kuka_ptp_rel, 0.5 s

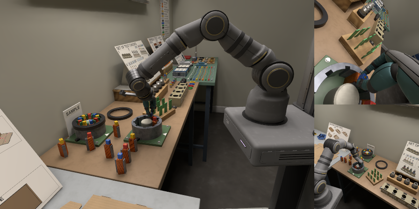R joints 7 44 5 85 -39 74 133, 489 -132 905, -1 -1 -100, -46 -89 2, 4, tips 13 27 104, 13 48 105, 6 38 53. Torso joints 575. Base. Camera 441 656 1274, 2 -92 -38, -100 0 -5

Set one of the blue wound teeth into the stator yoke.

PTP_REL {A1 -1.56, A2 -4.22, A3 0.95, A4 0.24, A5 0.47, A6 2.82, A7 -2.39}
GRIP(8.3)
SET_thumb({thumb_x -1.7, thumb_y -14.3, thumb_z 3.7})
SET_index({index_x -2.2, index_y 13.5, index_z 3.6})
